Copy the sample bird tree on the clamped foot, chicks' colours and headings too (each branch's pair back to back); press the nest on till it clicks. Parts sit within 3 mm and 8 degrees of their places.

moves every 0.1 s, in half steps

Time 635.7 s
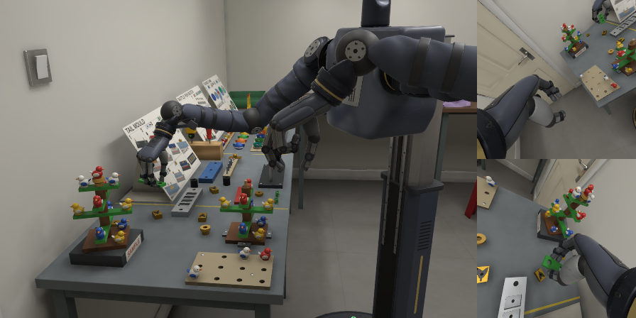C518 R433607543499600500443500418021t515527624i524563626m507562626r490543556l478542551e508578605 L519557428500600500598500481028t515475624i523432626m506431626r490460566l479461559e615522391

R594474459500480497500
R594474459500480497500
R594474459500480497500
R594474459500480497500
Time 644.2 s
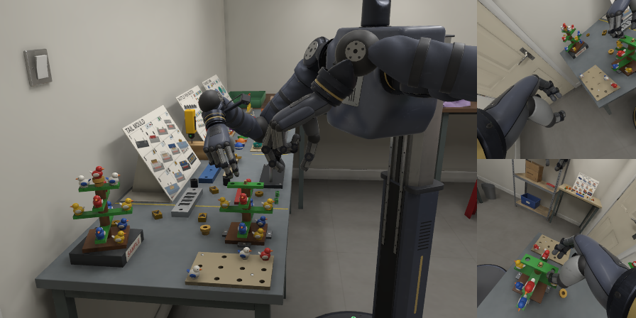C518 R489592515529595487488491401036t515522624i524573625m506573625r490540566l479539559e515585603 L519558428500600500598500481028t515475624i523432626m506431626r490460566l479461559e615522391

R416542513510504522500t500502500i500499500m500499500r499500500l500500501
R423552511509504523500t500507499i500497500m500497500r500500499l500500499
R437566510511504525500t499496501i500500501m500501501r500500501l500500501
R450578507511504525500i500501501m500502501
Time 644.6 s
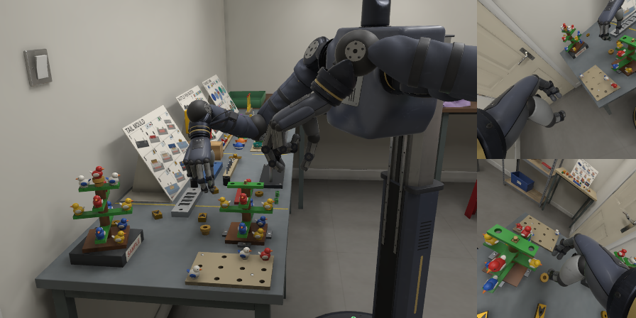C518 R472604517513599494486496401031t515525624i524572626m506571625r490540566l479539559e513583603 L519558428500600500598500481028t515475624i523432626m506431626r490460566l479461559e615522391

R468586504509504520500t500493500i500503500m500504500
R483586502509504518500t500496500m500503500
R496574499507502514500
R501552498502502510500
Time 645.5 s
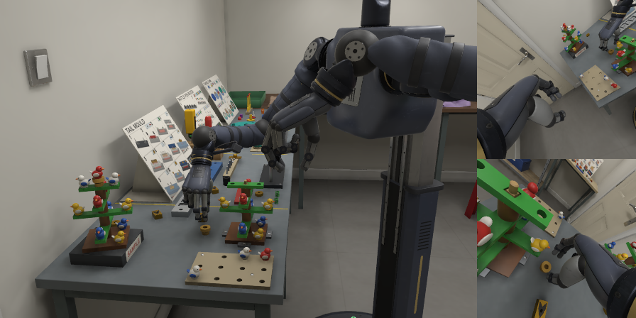C518 R469624518500600500484500401040t515519624i524574625m506574625r490540566l479539560e519587603 L519558428500600500598500481028t515475624i523432626m506431626r490460566l479461559e615522391

R500514500
R500534500
R500544500
R498542499
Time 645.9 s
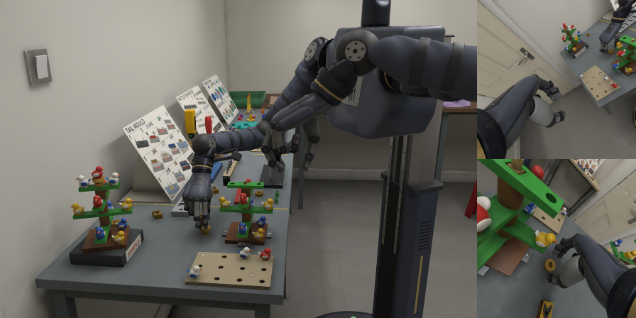C518 R468631518500600500484500401040t515519624i524574625m506574625r490540566l479539560e520589602 L519558428500600500598500481028t515475624i523432626m506431626r490460566l479461559e615522391

R500532497
R501522498
R500512500502500501500
hold
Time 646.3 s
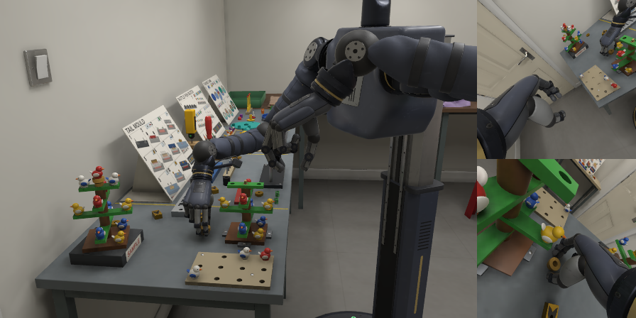C518 R468635517500600500484500401040t515519624i524574625m506574625r490540566l479539560e521590601 L519558428500600500598500481028t515475624i523432626m506431626r490460566l479461559e615522391

R500500500
Rt500502500m500499500
Rt500506500i500495500m500495500
hold
Rt500505500m500495500
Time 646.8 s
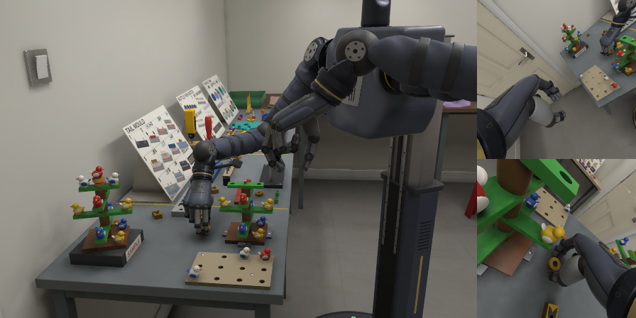C518 R468635517500600500484500401030t515525624i524570625m506570625r490540566l479539560e521590601 L519558428500600500598500481028t515475624i523432626m506431626r490460566l479461559e615522391

Rt500504500i500495500m500495500
Rt500504500m500495500
Rt500504500i500495500m500495500
Rt500501500i500499500m500499500
Rt501514496i499494498m500494497r500500498l500500499
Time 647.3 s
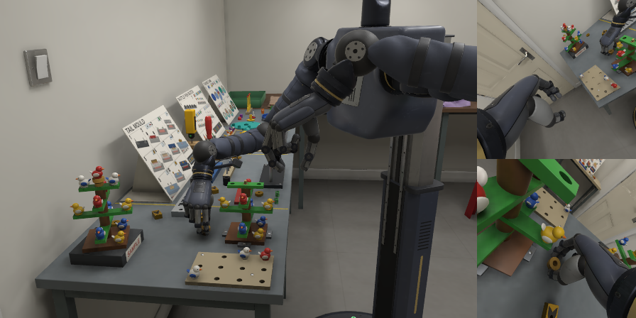C518 R468635517500600500484500401025t515526625i524566626m506566626r490540566l479539560e521590601 L519558428500600500598500481028t515475624i523432626m506431626r490460566l479461559e615522391

Rt503527490i498489496m500488494r500500497l500500497
Rt504534486i498484495m499484493l501500497
Rt503532487i498484495r500500497
Ri498483494m499484493r500500497l501501497
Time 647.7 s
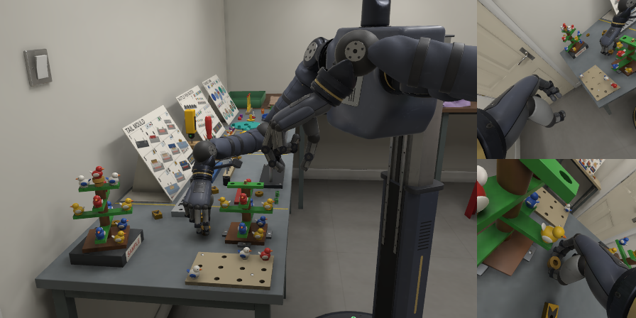C518 R468635517500600500484500401020t516530624i524566625m505565625r490540563l479539557e521590601 L519558428500600500598500481028t515475624i523432626m506431626r490460566l479461559e615522391

Ri497483494
Rr500500497
Rr500500497l500500498
R500490500
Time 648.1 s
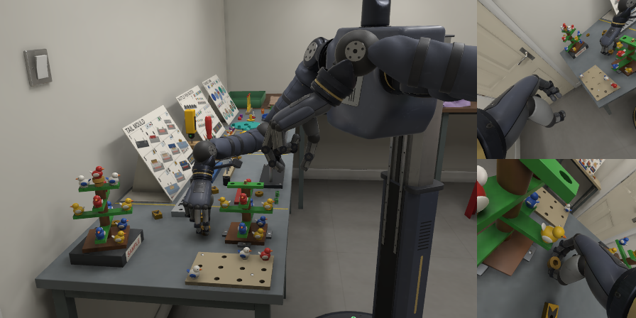C518 R468635517500600500484500401020t515530624i524565625m505565625r490540560l479540554e521590601 L519558428500600500598500481028t515475624i523432626m506431626r490460566l479461559e615522391

R500476500r500501497l500500498
R499456502
R502434501
R506416505498500499500r499501499l500501499
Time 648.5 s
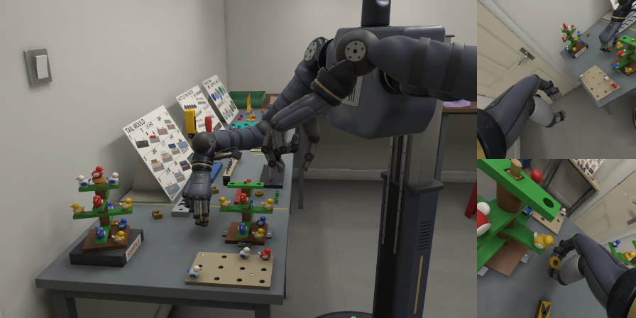C518 R468626518500600500484500401020t515530624i524565625m505565625r490541557l479540552e519588603 L519558428500600500598500481028t515475624i523432626m506431626r490460566l479461559e615522391

R514404512
R526404525e492484525
R540412536t502531487r500502499l500501499
R556424542498500499500
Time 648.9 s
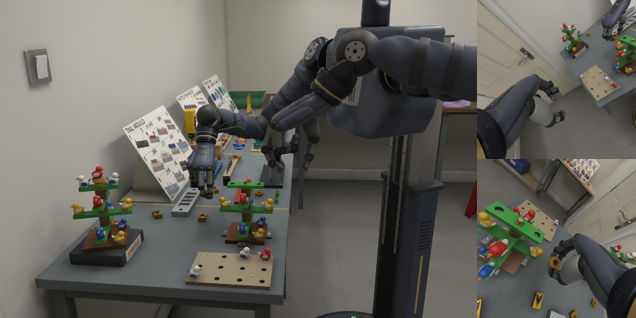C518 R474606522500600499483499401020t515530624i524565625m505565625r490542556l478541551e517584608 L519558428500600500598500481028t515475624i523432626m506431626r490460566l479461559e615522391

R571436543
R578444518
R575446482
R566452449
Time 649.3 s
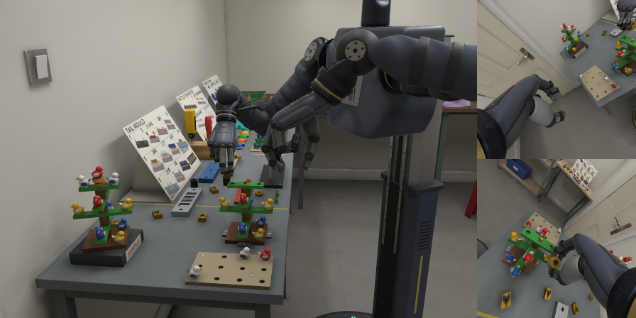C518 R489593526500600498483498401020t515530624i524565625m505565625r490543556l478542550e519582614 L519557429500600500598500481028t515475624i523432626m506431626r490460566l479461559e615522391

R558462431
R542484441498500499500
R524508465
R512518486
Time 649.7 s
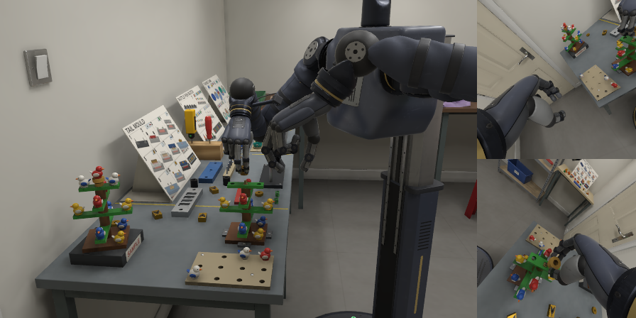C518 R498589514500600498483498401020t515530624i524565625m505565625r490543556l478542550e516585604 L519558428500600500598500481028t515475624i523432626m506431626r490460566l479461559e615522391

hold
hold
hold
R501500498
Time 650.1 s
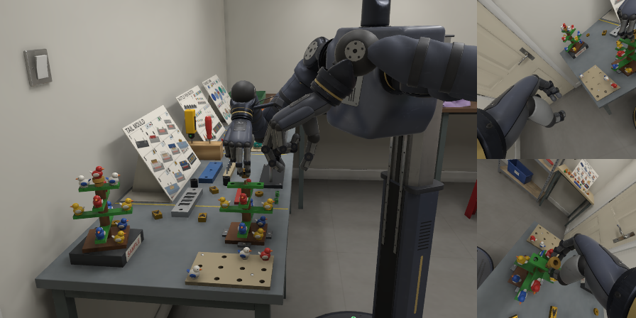C518 R499591514500600498483498401020t515530624i524565625m505565625r490543556l478542550e516586604 L519558428500600500598500481028t515475624i523432626m506431626r490460566l479461559e615522391

R501502498502500501500
R500506500502500504500
R500508500
R500510500
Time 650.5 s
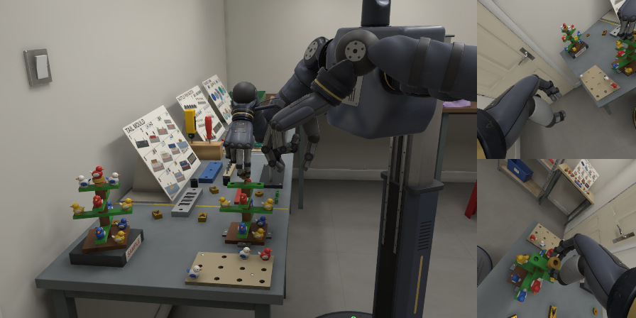C518 R499591514499600499483499401020t515530624i524565625m505565625r490543556l478542550e517586604 L519558428500600500598500481028t515475624i523432626m506431626r490460566l479461559e615522391

R500510500
R500510500
R500508500
R499508502
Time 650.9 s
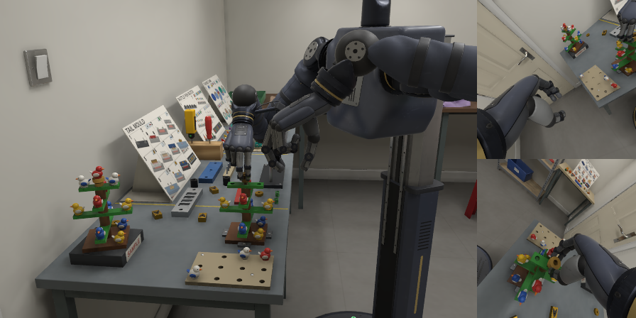C518 R499594514498600499483498401020t514530624i524565625m505565625r490543556l478542550e518586604 L519558428500600500598500481028t515475624i523432626m506431626r490460566l479461559e615522391

R500512500
R500512500
R500510500
R500514500
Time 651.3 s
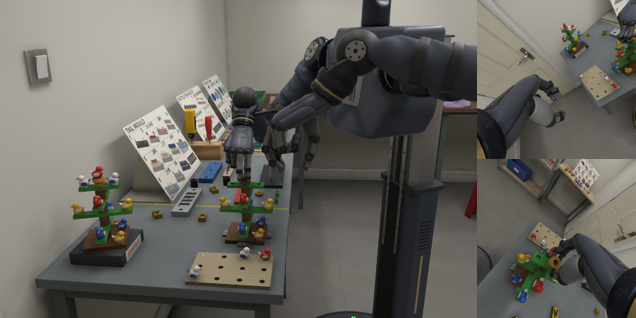C518 R499595514498600498483498401020t514530624i524565625m505565625r490543556l478542550e519587605 L519557428500600500598500481028t515475624i523432626m506431626r490460566l479461559e615522391

R500516500
R500518500
hold
Rt505532487i498485495
R499518502
hold
R500516500
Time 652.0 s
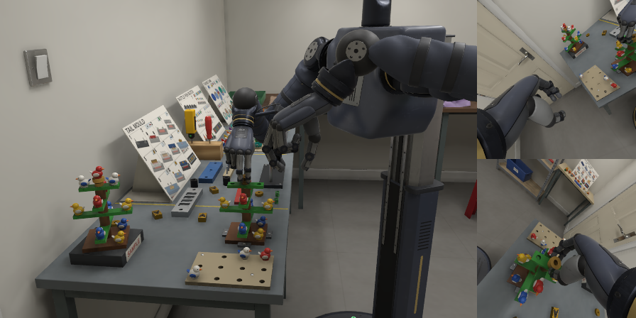C518 R499595514498600498483498401020t514530624i524565625m505565624r490543556l478542550e519587605 L519557428500600500598500481028t515475624i523432626m506431626r490460566l479461559e615522391

R500512500
R500506500
R500500500
R500496500
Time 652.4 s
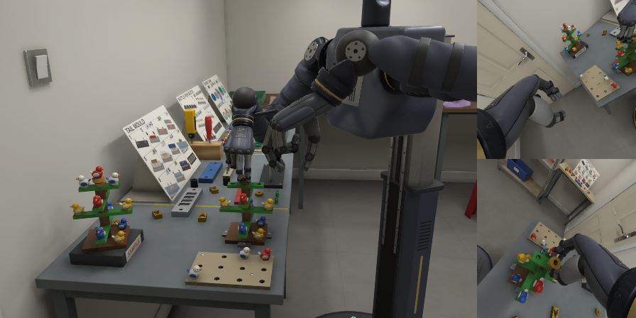C518 R499595514498600499483498401020t515529624i524565625m505565624r490543556l478542550e518587605 L519558428500600500598500481028t515475624i523432626m506431626r490460566l479461559e615522391

R500496500
hold
hold
Rt502517495i499492498m500492497
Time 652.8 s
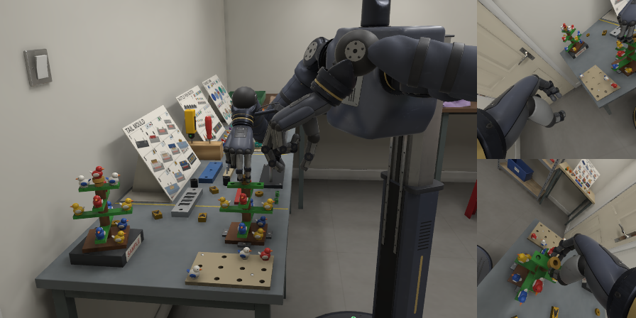C518 R499595514499600499483499401020t515530624i524565625m505565625r490543556l478542550e518587605 L519557428500600500598500481028t515475624i523432626m506431626r490460566l479461559e615522391

Rt499500500i500499500m500499500
Rt500498500i500501500m500501500
Rt500498500i500503500m500503500
Rt500497500i500504500m500504500
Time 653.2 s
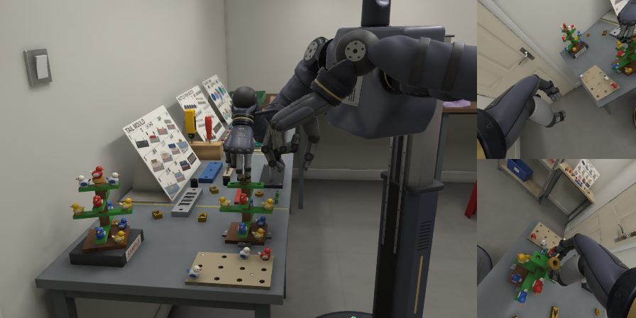C518 R499595513499600499483498401026t515526624i524567625m505568625r490543556l478542550e518586605 L519557428500600500598500481028t515475624i523432626m506431626r490460566l479461559e615522391

Rt500492500i500508500m500508500r500499502l500499501
Ri500506500m501506500r500496503l501498505
Rt500495500i499504500r500499505l500499504
Rr500499504l501498504
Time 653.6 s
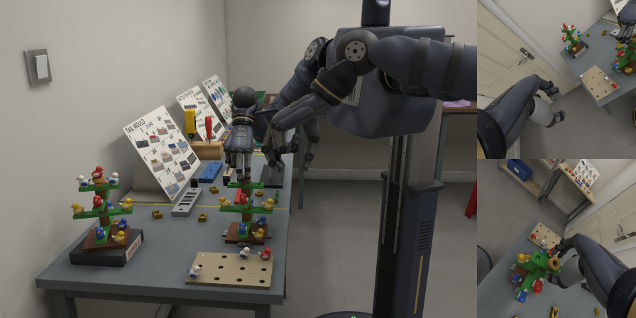C518 R499595513499600499483498401040t515519624i524574625m506574625r490541560l478540554e518586605 L519558428500600500598500481028t515475624i523432626m506431626r490460566l479461559e615522391

Rr500501505l501499504
R502490501l501499504
R502474501r500501503e491498489
R488470493t500506500i500495500m500495500r500499503l500500502
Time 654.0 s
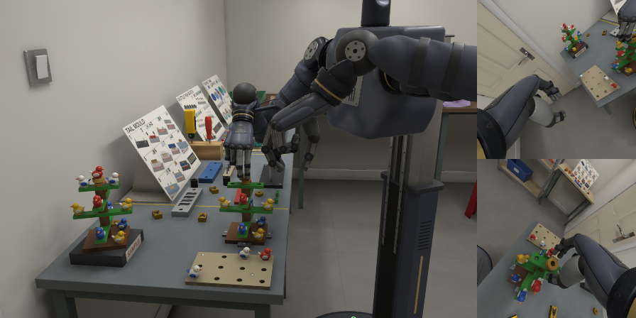C518 R499592514498600499483498401040t515519624i523574625m506574625r490541564l479539559e517586604 L519558428500600500598500481028t515475624i523432626m506431626r490460566l479461559e615522391

R469476482
R445494469t500499500i500501500m500501500
R425518458
R416536451t500496500
